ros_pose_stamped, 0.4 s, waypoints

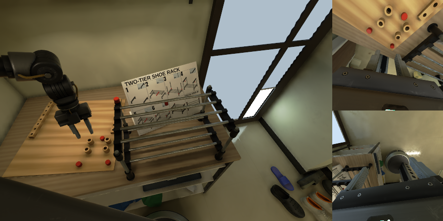R 382 -420 394, 0 0 -100, -84 -54 0, 110. L 374 422 178, -25 -18 -95, 65 -76 -2, 40. Head 13 49. Camera 126 17 707, 64 14 -76, 22 -98 0
right_pose: {position: {x: 0.3825, y: -0.4197, z: 0.3943}, orientation: {x: -0.877, y: 0.480, z: 0.000, w: 0.001}}
right_gripper: {position: 0.1100}
left_pose: {position: {x: 0.3740, y: 0.4218, z: 0.1781}, orientation: {x: 0.926, y: 0.343, z: -0.152, w: 0.043}}
left_gripper: {position: 0.0398}
head: {pan: 0.221, tilt: 0.861}

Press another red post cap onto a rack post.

left_pose: {position: {x: 0.2933, y: 0.4751, z: 0.0546}, orientation: {x: 0.956, y: 0.208, z: -0.204, w: 0.046}}
